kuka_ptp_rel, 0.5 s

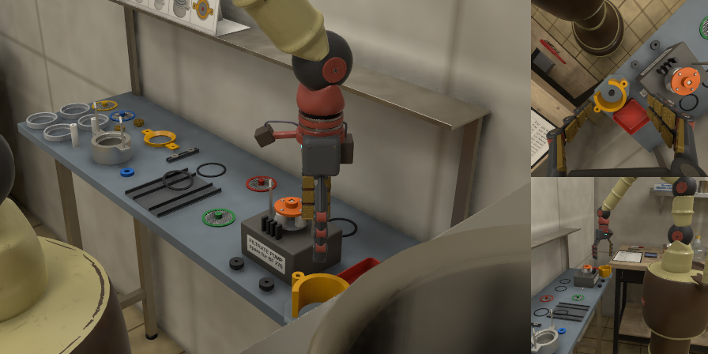R joints 42 3 35 103 0 38 22, 389 -320 146, 0 -1 -100, 89 46 0, 108. Torso joints 265. Camera -467 -687 748, 78 41 -48, 47 -88 0

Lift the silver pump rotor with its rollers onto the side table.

PTP_REL {A1 -11.96, A2 2.89, A3 -1.18, A4 -3.63, A5 0.48, A6 2.02, A7 14.01}
